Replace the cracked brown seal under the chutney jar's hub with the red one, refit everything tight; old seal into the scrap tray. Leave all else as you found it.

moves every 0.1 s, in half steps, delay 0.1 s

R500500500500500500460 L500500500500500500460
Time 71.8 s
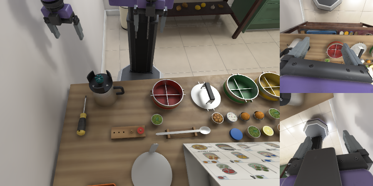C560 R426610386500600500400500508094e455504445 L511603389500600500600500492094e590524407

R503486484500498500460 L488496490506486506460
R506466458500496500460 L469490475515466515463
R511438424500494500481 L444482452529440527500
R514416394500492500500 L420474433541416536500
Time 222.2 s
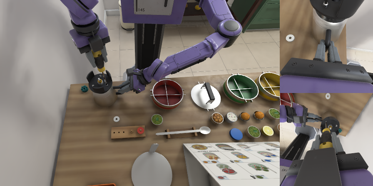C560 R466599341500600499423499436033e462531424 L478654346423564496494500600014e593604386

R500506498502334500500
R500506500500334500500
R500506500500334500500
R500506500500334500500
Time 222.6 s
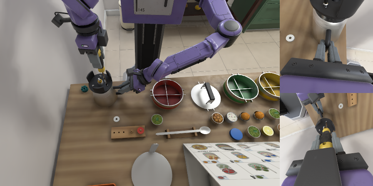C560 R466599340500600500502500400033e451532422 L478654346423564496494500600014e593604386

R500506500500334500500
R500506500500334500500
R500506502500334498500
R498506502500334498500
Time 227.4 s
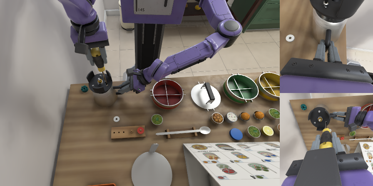C560 R466599341500600500599500515033e432541417 L478654346423564496494500600014e594604386

R500498498500660500500
R498498498500662500500
R496498498500662500500
R498498500500662500500
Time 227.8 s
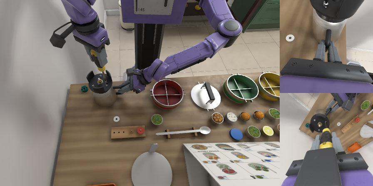C560 R466598340500600500576500435033e441535420 L478654346423564496494500600014e593604386

R498500500500662500500
R498500500502662500500
R498500500502662500500
R498498500502662500500
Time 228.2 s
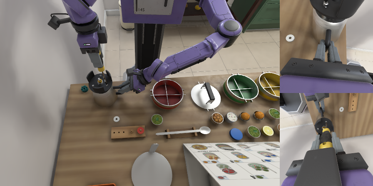C560 R466599340500600500497500400033e451532423 L478654346424564496494500600014e593604386

R500498502500662500500
R500498502500654500500e568502506
R500500502500612500500
R500500500500564500500
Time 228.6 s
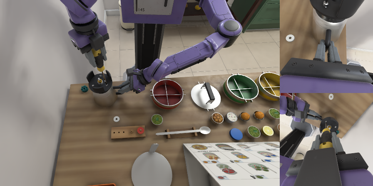C560 R465598341500600500420500439033e462531424 L478654346423564496494500600014e593604386

hold
hold
hold
hold
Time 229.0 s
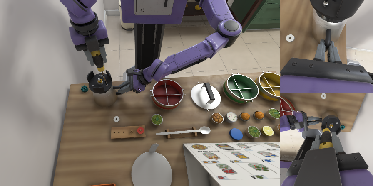C560 R465598341500600500407500464033e466531424 L478654346424564496494500600014e594604386

R502506500500520500500
R500512502500528500500
R500512502500486500500
R500508500500424500500
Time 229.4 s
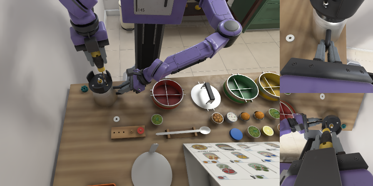C560 R466599341500600499404500472033e466531424 L478654346424564496494500600014e593604386

R500506500502370502500
R498506498502346502500
R500506498502338500500
R500506500500336500500
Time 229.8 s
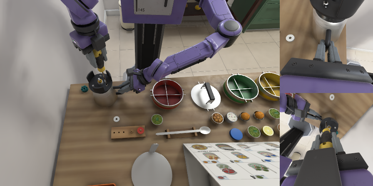C560 R466599340500600500440500420033e461531423 L478654346423564496494500600014e593604386

R500506500500336500500e434510490
R500506500500334500500
R500506500500334500500
R500506500500334500500
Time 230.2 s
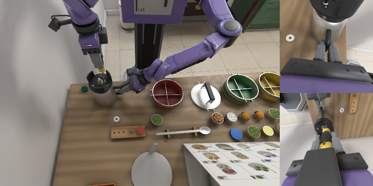C560 R466599340500600500524500403033e450532422 L478654346423564496494500600014e593604386

R500506500500336500500
R500506500500336500500
R498506500500336500500
R498504500502340500500
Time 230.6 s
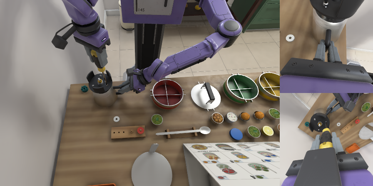C560 R466599341499600500591500459033e440536420 L478654346423564496494500600014e594604386

R498498500502366498500
R498494500500406500500
R498492500500488498500
R500492500500566500500
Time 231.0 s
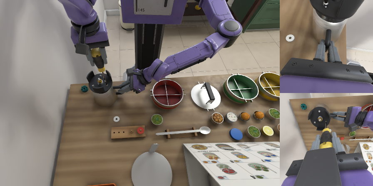C560 R466599340500600500597500526033e432541417 L478654345423564496494500600014e594604386

R500494500500626500500
R502496500500652500500
R500498500500660500500
R498500500500662500500
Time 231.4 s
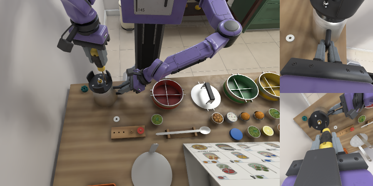C560 R466598340500600500593500464033e437538419 L478654346423564496494500600014e593604386

R498500500500662500500
R498498500500662500500
R498498500500662500500
R498498500502662500500
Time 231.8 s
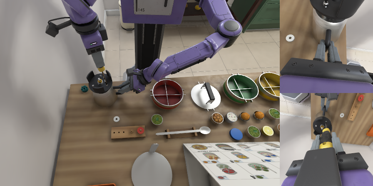C560 R466598340500600500531500405033e447533422 L478654346423564496494500600014e593604386

R498500500502662500500
R500498500500662500500
R500500500500664500500
R500500502500658500500
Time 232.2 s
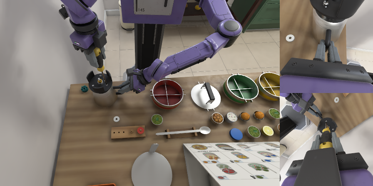C560 R465598340500600500445500417033e457531423 L478654346424564496494500600014e593604386

R500506502500632500500
R500510502500590500500
R500512500500510500500e510502498
R500508500500432500500e482500497
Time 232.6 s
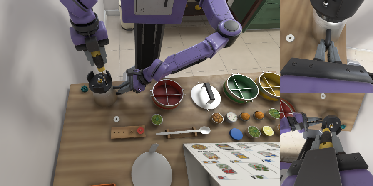C560 R466599341500600500404500471033e466531424 L478654346424564496494500600014e593604386

R500506500500372502500
R500506498500346502500
R500506498500336500500
R500506498502336500500
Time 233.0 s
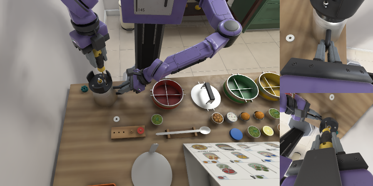C560 R466599341500600499439499421033e461531424 L478654346423564496494500600014e593604386

R500506498500334500500
R500506500500334500500
R500506500500334500500
R500506500500334500500
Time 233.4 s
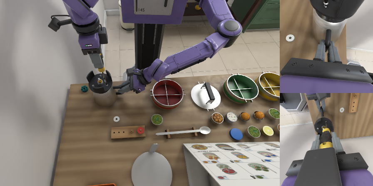C560 R466599340500600500524500403033e451532422 L478654346423564496494500600014e593604386

R500506500500334500500
R500506500500334500500
R500506500502334500500
R498506500502342498500
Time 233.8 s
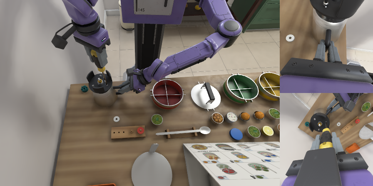C560 R466599341499600499591500458033e440536420 L478654346423564496494500600014e594604386

R498506500502384498500
R498506502500432498500
R498506502
hold
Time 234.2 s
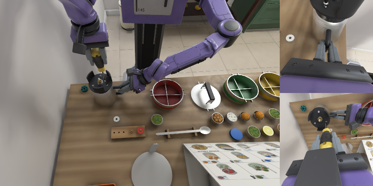C560 R466599341500600499599500517033e432541418 L478654346423564496494500600014e594604386

hold
R500506500502498500500
R500502500502488500500
R500496500502470500500
R500492500502488500500
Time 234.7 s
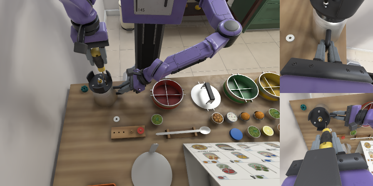C560 R466599341500600499598500520033e432541418 L478654346423564496494500600014e593604386

R500492500502544500500
R500494502500604500500
R502496500500642500500
R500498498500656500500
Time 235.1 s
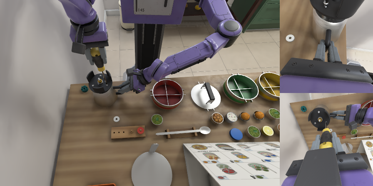C560 R466598341500600500600500506033e434540418 L478654346423564496494500600014e594604386

R498498498500662500500
R498498498500662500500
R498498500500662500500
R498498500500662500500
